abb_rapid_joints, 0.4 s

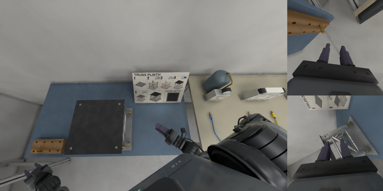R joints -14 53 -92 128 69 4 -68, 204 -129 964, 89 38 -27, -33 11 -94, 34. L joints -36 37 7 101 34 -28 3, 367 636 922, 66 66 -35, -33 68 65, 34. Torso joints 524. Base. Camera 209 -28 1631, 32 -18 -93, -49 -87 0
T_ROB_R: MoveAbsJ [-14.1,53.4,-91.6,128.0,69.1,4.3,-68.2], vmax, fine, tool0;
T_ROB_R: g_MoveTo 33.5;
T_ROB_L: MoveAbsJ [-36.1,37.4,6.5,101.0,34.4,-27.7,2.8], vmax, fine, tool0;
T_ROB_L: g_MoveTo 33.9;
Set_torso [524.3];
Set_base [0.0,0.0,0.0];

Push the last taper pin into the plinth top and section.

T_ROB_L: MoveAbsJ [-23.7,39.2,14.3,91.1,9.1,-33.2,23.7], vmax, fine, tool0;
Set_base [0.1,0.1,0.0];
